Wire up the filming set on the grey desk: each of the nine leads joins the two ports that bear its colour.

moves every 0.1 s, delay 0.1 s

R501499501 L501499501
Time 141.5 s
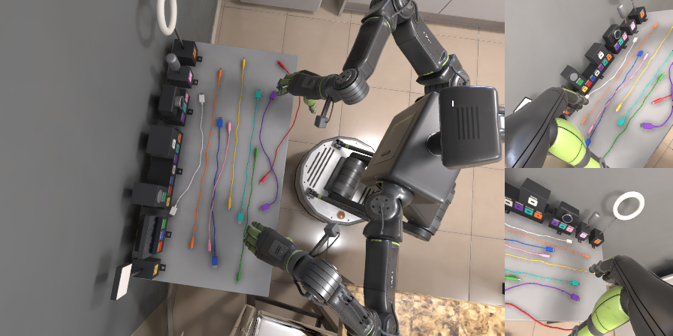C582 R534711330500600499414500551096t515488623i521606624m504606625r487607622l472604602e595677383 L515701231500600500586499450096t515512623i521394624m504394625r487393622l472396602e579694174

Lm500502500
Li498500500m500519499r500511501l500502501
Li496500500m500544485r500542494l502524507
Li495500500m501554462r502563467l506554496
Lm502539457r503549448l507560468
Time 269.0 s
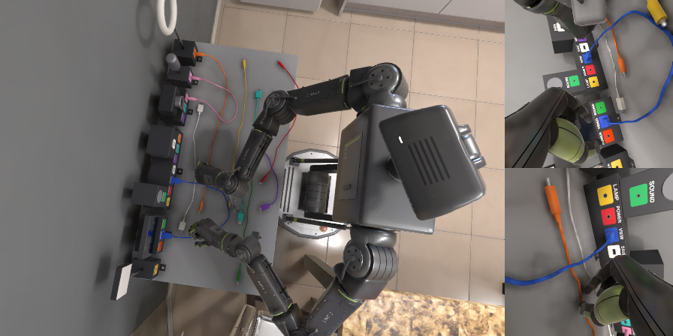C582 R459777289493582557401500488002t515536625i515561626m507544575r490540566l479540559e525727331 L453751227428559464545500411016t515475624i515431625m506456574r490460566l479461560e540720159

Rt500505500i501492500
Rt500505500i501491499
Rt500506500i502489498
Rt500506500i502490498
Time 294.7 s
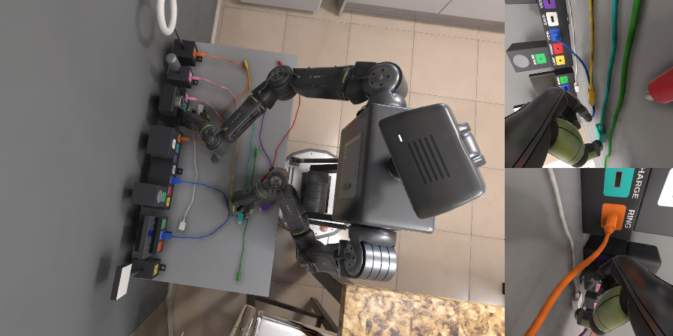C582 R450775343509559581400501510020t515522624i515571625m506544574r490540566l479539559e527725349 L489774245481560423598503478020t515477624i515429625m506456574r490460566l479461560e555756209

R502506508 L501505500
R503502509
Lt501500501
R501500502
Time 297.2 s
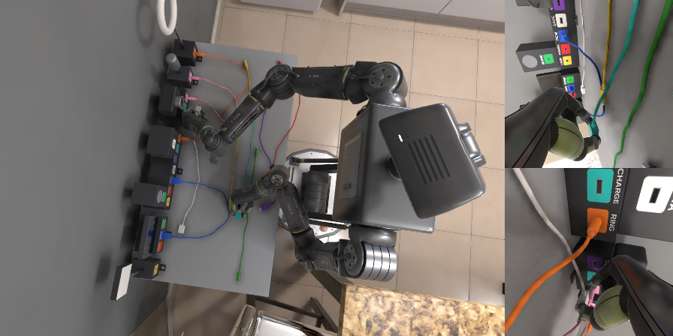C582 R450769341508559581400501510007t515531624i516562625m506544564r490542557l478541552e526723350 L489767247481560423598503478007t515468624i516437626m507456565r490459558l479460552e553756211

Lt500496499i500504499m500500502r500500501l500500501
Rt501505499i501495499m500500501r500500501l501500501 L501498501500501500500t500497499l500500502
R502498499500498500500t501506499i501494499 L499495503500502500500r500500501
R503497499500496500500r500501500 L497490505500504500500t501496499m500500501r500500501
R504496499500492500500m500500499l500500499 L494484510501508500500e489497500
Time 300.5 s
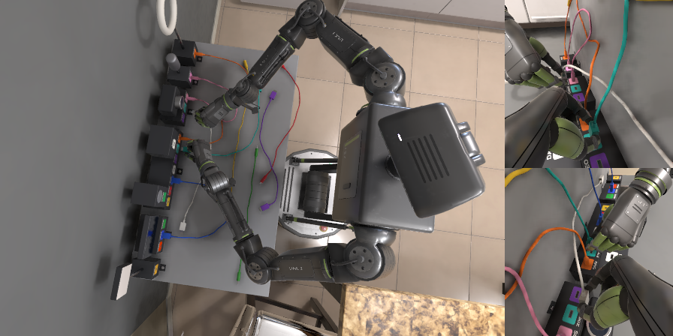C582 R453760336426561530463500407007t515531624i516562625m506544565r490543558l478541552e548702393 L444766306422560519478502403007t515468625i516437626m506456568r490459560l478460555e510728207

R501497499499489499500 Lt501496499i500505499m500500501r500500501
R500497499499489500500 Li500504499l501500501
R500498499500490500500 Lt500497499
R500498499500490500500 Lm500500502r500501501
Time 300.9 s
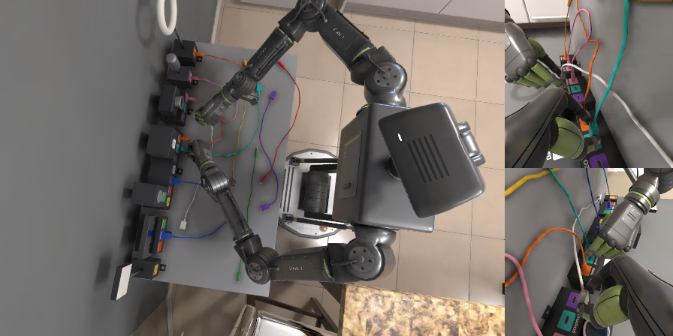C582 R453760336423561517478500402007t516531624i516562625m506544565r490542557l478541552e546695394 L444766306422560519478502403007t515468625i515437626m506456569r490459561l479460555e510728207

R500497499500490500500 L501499499i500503499r500501502l500501501
R500497499500492500500t500507498 Lt501495499i501504499
R501498499500495500500 Lt501493499i501505499m500500499r500499500
Lr500499499l500499499
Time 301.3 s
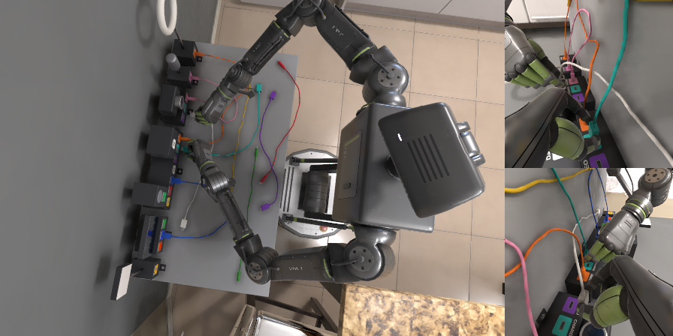C582 R452759335421561507491500400007t516531624i516562625m506544565r490542557l478541552e544690393 L444766306422560519478502403007t515469624i516437626m507456570r490460563l479461556e510728207

Lr500499498
Lt500495498i500506498m500500499
hold
Lt500496499i500505499
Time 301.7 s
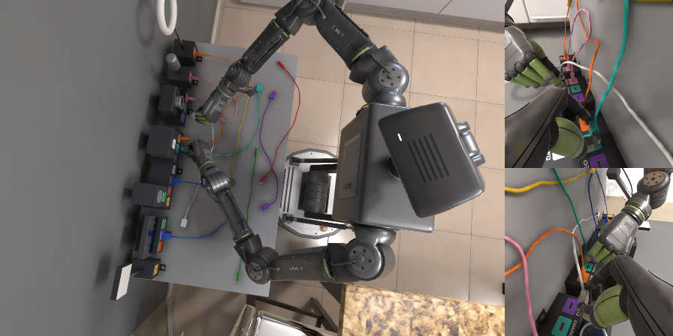C582 R452759335421561506492500400007t516531624i516562625m506544565r490542557l478541552e544690393 L444766306422560519478502403007t515468624i515437626m507456569r490458561l478460555e510728207

Lt501494499i501505499
R501498498
R501498497 Lt501495499
hold
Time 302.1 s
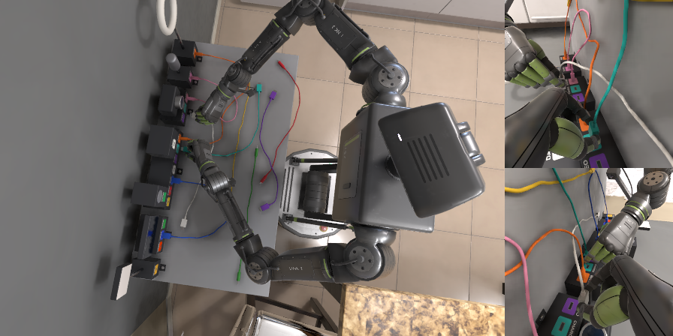C582 R452759335421561506492500400007t516531624i516562625m506544565r490542557l478541552e544690393 L444766306422560519478502403007t515468625i516437626m507456569r490458561l478460555e510728207

hold
hold
L497497499501499497500t500496499i500504499
L493496499501498495500t500497499m500500501r500501501l501501501
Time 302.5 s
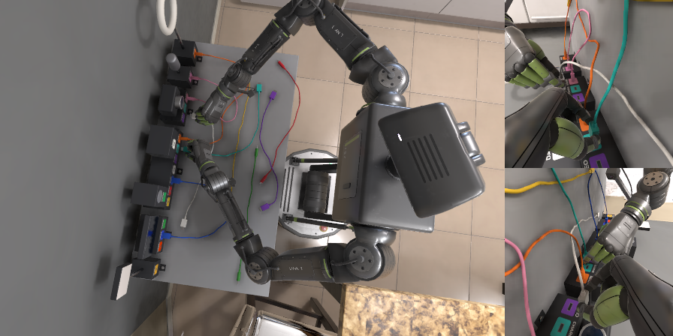C582 R452759335421561506492500400007t516531624i516562625m506544565r490542557l478541552e544690393 L443766306423561519478502402007t515468625i515437626m507456569r490458561l478460555e510727207

R500499499 L493496499i500503499m500500502
L495498500r500501502
R501499499 L496498499500501500500t501495499i501504499
L496497499499501501500t501494499i501506499r499500500
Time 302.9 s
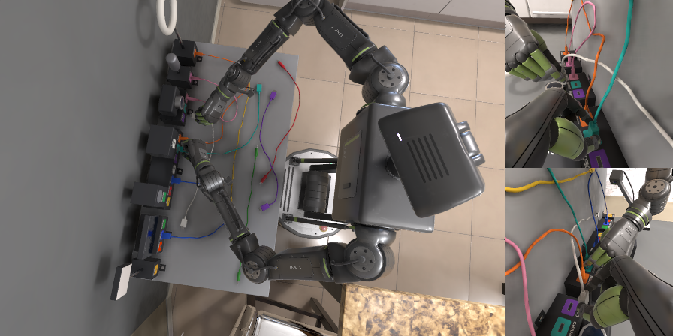C582 R452759335421561506492500400007t516531624i516562625m506544565r490542557l478541552e544690393 L440766306425563518479503402007t515468624i515437626m507456570r490460563l479461556e507725208

Rt499507498 Lm500500499r499499499l500499499
Lt499494498i501507498m500500498r500499498
Lm500500497r500499498l500499498
L499499499500500500500t498495498i500506498
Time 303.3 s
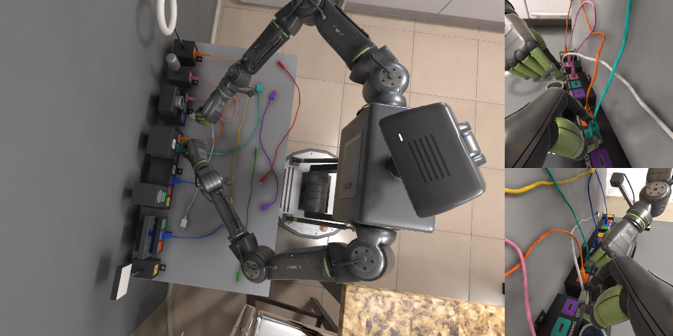C582 R452759335421561506491500400007t515532624i516562625m506544565r490542557l478541552e544690393 L440766306424563518478502402006t516468624i516437626m507456568r490459561l479460555e507724208

Lt499492498i500507498
Lt500488497i502511497m500500499r500500498l500500499
L499499498t501483495i503516495m500500498l500500498
L496499498499500503500m500500497r500499497l500499498
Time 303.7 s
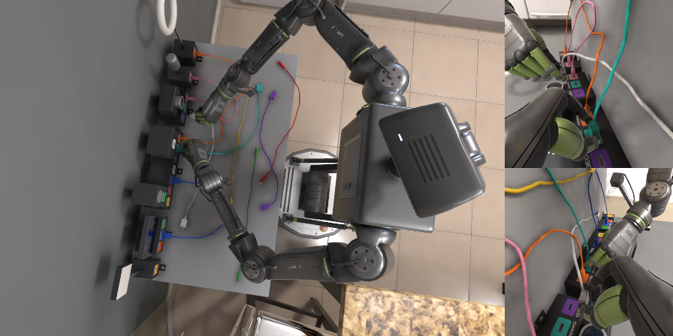C582 R452759335421561506492500400007t515532624i516562625m506544565r490542557l478541552e544690393 L440766306425563518478502402005t515467624i516438626m507456567r490459559l478459553e507724208

L493500499498500505500t500486495i502515495l500499498
L490499498498500504500t499487496i501514496m500499498r500499498
L488498497498500502500t499488496m500499498
L486498496497501502500r500499499
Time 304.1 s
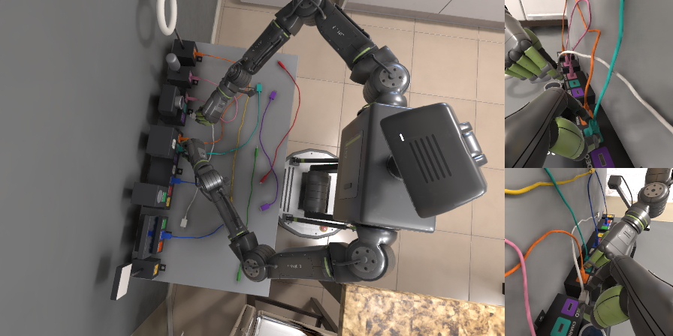C582 R453759335421561506491500400007t515532624i516562625m506544565r490542557l478541552e544690393 L439766306422560517477499403005t517466624i516437626m507455564r490458557l478458551e506723210

L484498495t499488496i502515495
L485499495
L488500496501498501500t498487496i503519494
L497500498503497500500t498483495i503523492
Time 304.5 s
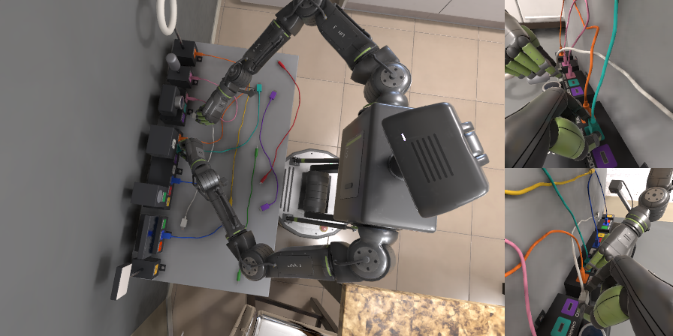C582 R453759335421561507491500400007t515532624i516562625m506544565r490542557l478541552e543690393 L437766307422560517476497403005t519465623i516436626m507455563r490457556l478458551e505722211

L502500499505496499500t499479492i504526490
Rt502507498 L502500499t500479492i504524491
Lt501481493i503521492
Lt501483494i501519493
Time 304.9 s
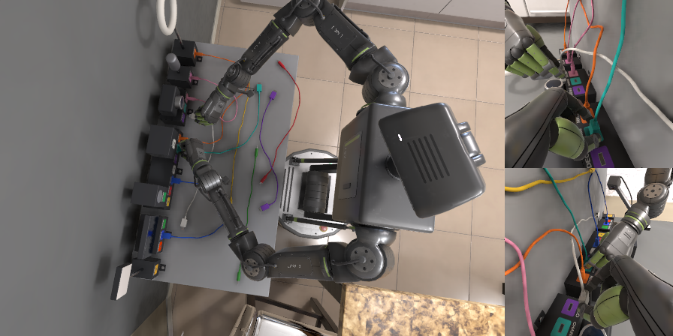C582 R452760335421561506492500400007t515531624i516562625m506544565r490542557l478541552e543690393 L438766307422561517479502402005t517466624i517438626m507455563r490457556l478458551e507725210

Lt501484495i501517494
Lt501489496i501513496
Lt500496499i500504499
L501497500t500501500i500499500
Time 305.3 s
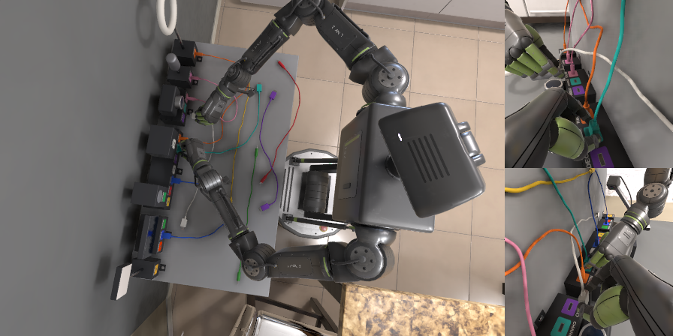C582 R452759335421561506492500400007t516531624i516562625m506544565r490542557l478541552e544690393 L438766307422560517479502402006t516467624i516437626m507455563r490457556l478458551e507725210

L502494500t500503500i500497500
L504490499t500503500i500496500
R500497495 L507484494
R499495490 L509481488i500499500m500501502r500501501l500501501
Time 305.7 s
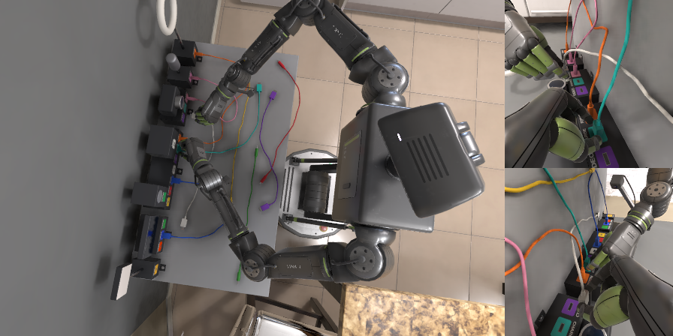C582 R452759334421561507491500400007t516531624i516562625m506544565r490542557l478541552e543690393 L439762306422560517480502402012t517471624i516433626m507455563r490457556l478458551e508725208

R497492481 L509483475t499502500m500501506r500500503l500500503
R496490475 L507486463i499501500m500502507r500502506l501502505
R495489472 L506488457m499501507r500501503l501501503
R495489472 L506489458t499501500m500500502r500503504l501502503
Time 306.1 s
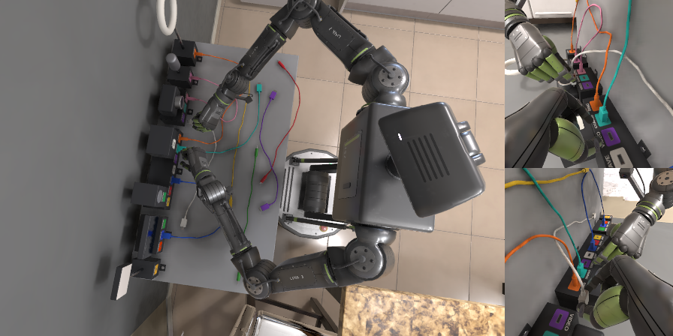C582 R450756325421561507492500400007t516531624i516562625m506544565r490542557l478541552e539689389 L442756292422560517480502402012t516472624i515433626m507457570r490459561l478460556e510722194

R495489472 L506490464m500500502r500502503l501501503
R494489473 L505492472m500500502r500500504
R494489473 L503494481r500500502l500500502
R494490474 L502496489m500500502r500500502
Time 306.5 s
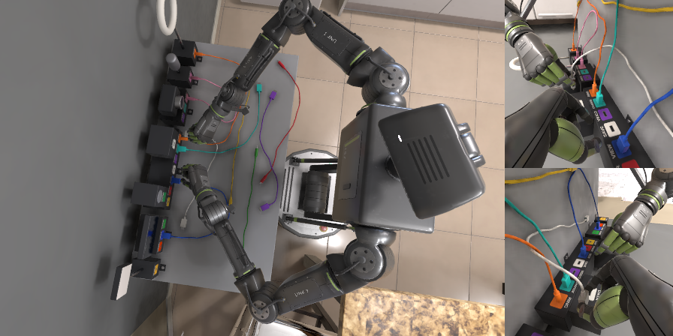C582 R447752313421561507491500400007t516531624i516562625m506544565r490542557l478541552e532688384 L444753279422560517480502402012t515473624i515433626m506457572r490460565l479461559e513717182

R494496477t500507498 L502498495m500499502r500500501
R493503482
R495507490
R497507498
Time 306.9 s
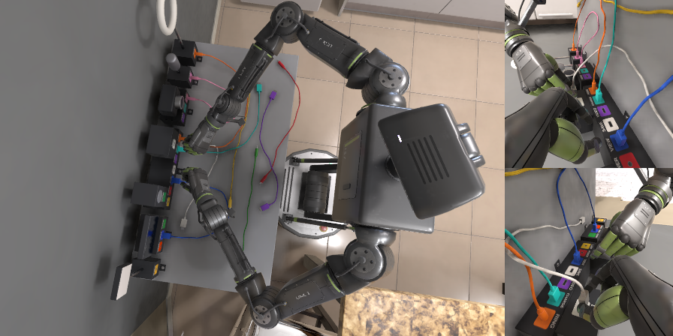C582 R444752305421561507491500400007t515531624i516562625m506544565r490542557l478541552e527690378 L444753278422561517480502402013t515473624i515433626m507457574r490460566l479461559e513717181

R499505501
R501501501500499500500
R501499500
hold
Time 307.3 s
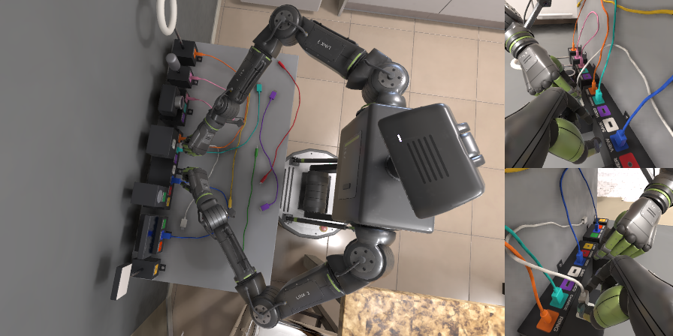C582 R443754306421561506492500400007t515531624i516562625m506544565r490542557l478541552e527691378 L444753278422561517480502402013t515473624i515434626m507456574r490460566l479461559e513717181

hold
R498498501499502499500t501508498i501492498
R494497502498503499500t501509498m500501499l500501500
R493497501498502499500i501491498r499501499l500501499
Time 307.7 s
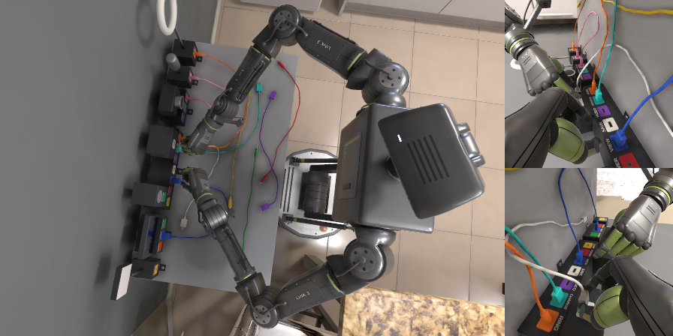C582 R441754306422562507490498401007t515531624i516562625m506545564r490542557l478541552e527691377 L444753278422561517480502402013t515473624i515434626m507456574r490460566l479461559e513717181

R495499501
R496499502501500500500t501508498m500500499
R497498502502499500500t501507498i501493498
Rt501508498i501492498
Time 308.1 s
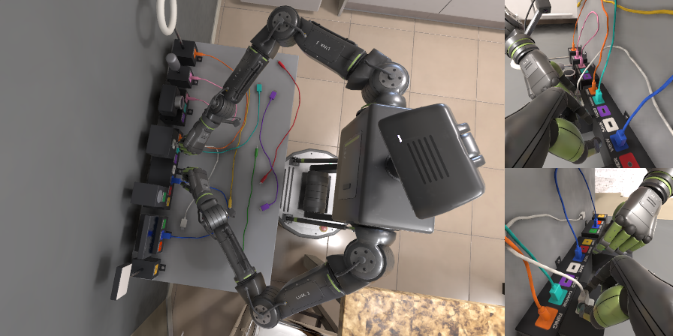C582 R440753306423563507490499400007t515531624i516562626m507545563r489543556l478542551e525689376 L444753278422561517480502402013t515473624i515434626m507456574r490460566l479461559e513717181

Ri501491497
Rt500510497
Ri501490497
R498499502t501514496i502487496
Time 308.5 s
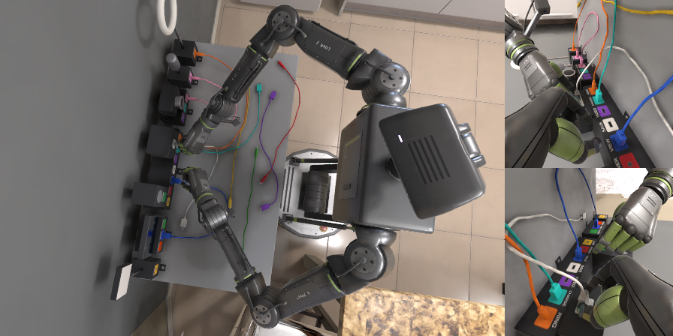C582 R440753306423563507491499400007t516532624i516562625m507545563r489543556l478542551e525688376 L444753278422561517480502402013t515473624i515434626m507456574r490460566l479461559e513717181

R496499503501501501500t501516495i502485495
R493499504502500501500i502484494
R490499505503500501500
R488498507504500501500r500500499
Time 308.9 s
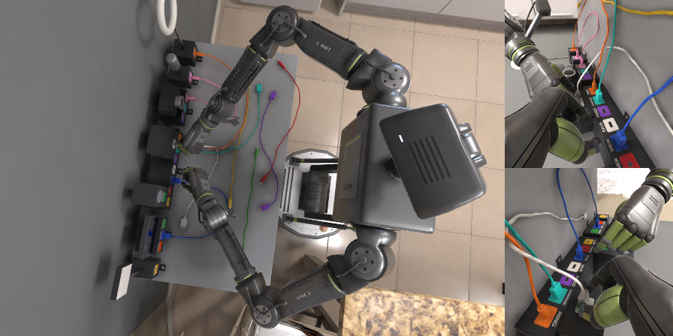C582 R439753307422563507491501400006t517532624i515561625m507545563r489543556l478542551e524687374 L444753278422560517480502402013t515473624i515434626m507456574r490460566l479461559e513717181

R487499508504500501500t499518494i503482494
R485498509503500501500t500520492i504480492
R486499508t500522491i504478491
R488499506500502501500t499522492i503477491
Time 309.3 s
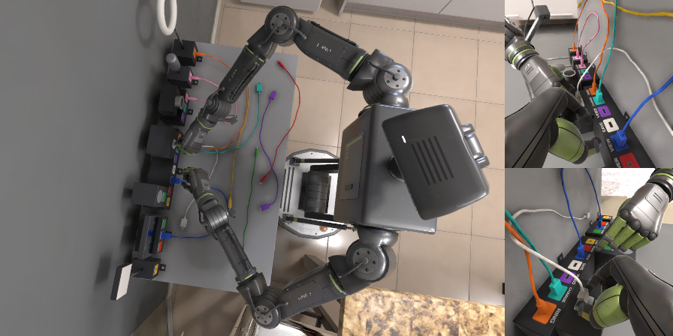C582 R437753307422563508493504400005t519534623i517562625m507545563r490543556l478542551e522683372 L444753278422560517480502402013t515473624i515434626m507456574r490460566l479461559e513717181

R497501502497503500500t500526489i504471487
R503500499495504500500t500529488i505470486
R502499499496503501500t502528488i506471487
Rt503527489i505473488
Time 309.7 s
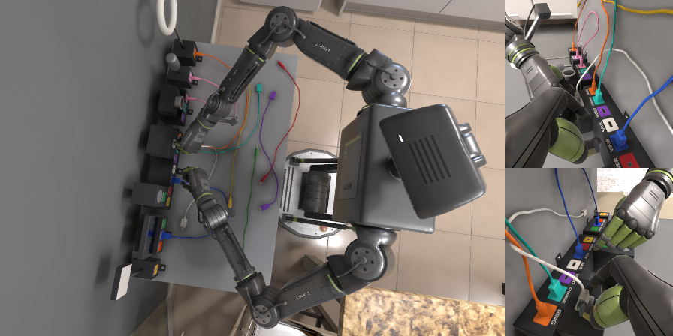C582 R437754307423563507489499401005t516533624i515561625m507545563r490543556l478542551e524688374 L444753278422561517480502402013t515473624i515434626m507456574r490460566l479461559e513717181

Rt503525490i504475490
Rt503523491i504477491
Rt501517494i500482493 Lt500505500i500496499
Rt499506498i498493497 L501499499500498500500
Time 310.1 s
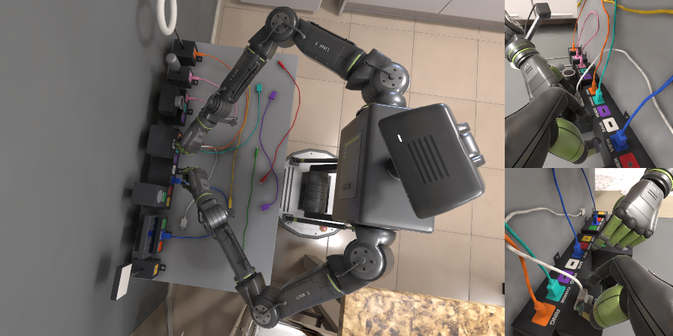C582 R438754307423563508489499401006t516533624i516561625m507545563r490543556l478542551e524689375 L444753278422561517480502402014t515474624i515433626m507456574r490460566l479461559e513717181

R501497500t500499500i501501500 L502498497500496500500i500496500
R502493499t500497500i501503500 L502497495500493500500t500501500
R505488499i500503500 L502497492500489500500
R510479499 L503496490499486500500
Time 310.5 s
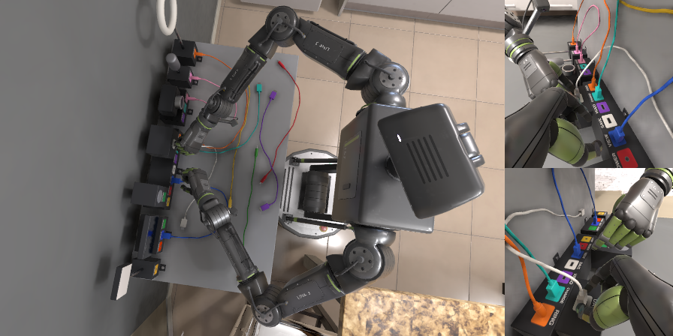C582 R438751306422563507489499401011t516529624i516564625m507545563r490543556l478542551e525687375 L444752275421561509490502400020t515477624i515429626m507456574r490460566l479461559e516721181

R516474502500502500500t500499500i499500500m500499502r500499501l500499501 L504495488499484501500
R523477508500507500500t499498500i499500500m500499505r500499502 L503495487500482501500
R528486516500512500500i499501500m500498507r500498506l501498505 L502496487500481500500
R530497522501516500500m500500507r500499504l501499504 L501496488499481500500
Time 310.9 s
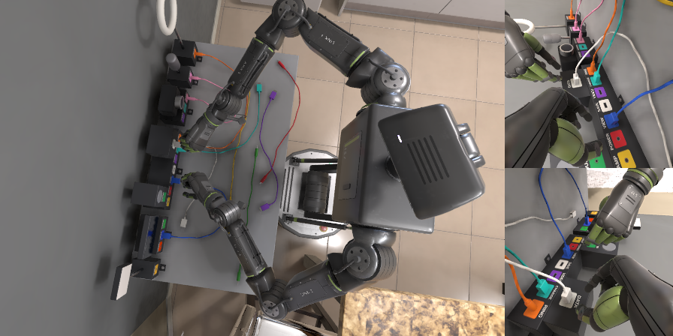C582 R447742310424563515480499402012t516528624i515565625m507543567r490542559l478540553e531685383 L444751269421561488517503401020t515477624i515429626m507456574r490460566l479461559e521729184

R530503526501518500500m500500505r500499507l501498504e521519517 L501496487499482501500
R530506526501519501500m500501503l501499503e520517515 L501497487499482501500
R529505525500519501500m500500502r500499503e518515512 L500498486499481500500
R530506525500519501500m500500502r500500502l500500502e517515510 L499499486499481500500
